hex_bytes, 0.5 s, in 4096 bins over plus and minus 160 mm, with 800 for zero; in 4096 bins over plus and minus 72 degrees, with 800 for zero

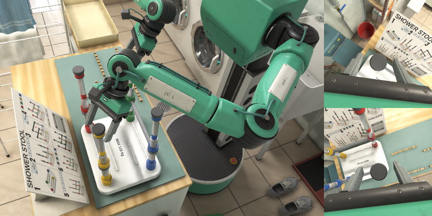R -59 672 746, -48 87 -12, -24 0 97, 70. L -122 673 447, -34 86 -37, -74 0 67, 70. Base. Camera 1906, 7 78 62, 100 -8 0

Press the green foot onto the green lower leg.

9FC8D14F38008008005D16B36E64E28008008005D1800800800
